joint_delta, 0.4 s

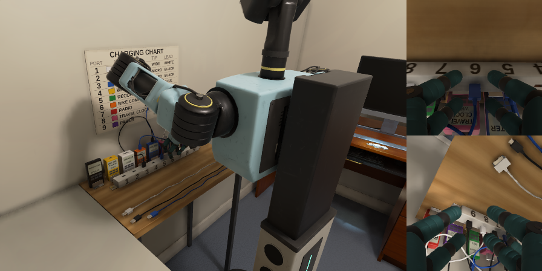R joints 88 77 -97 136 76 -61 -72, 407 -192 136, 29 28 -91, -69 73 0, 27, tips 19 -22 131, 19 22 131, -19 18 131, -19 -19 131. L joints 105 9 -127 103 70 -59 21, 473 21 56, 41 6 -91, -14 99 0, 27, tips 19 22 131, 19 -21 131, -19 -21 131, -19 21 130. Torso joints 692. Base. Camera -322 557 579, 68 -60 -42, -65 -76 5

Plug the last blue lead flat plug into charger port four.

R502514502504508489504501i500500500r500500499 L530514520526529482485493t500494500i500503501m500504500r500496501 B500500500
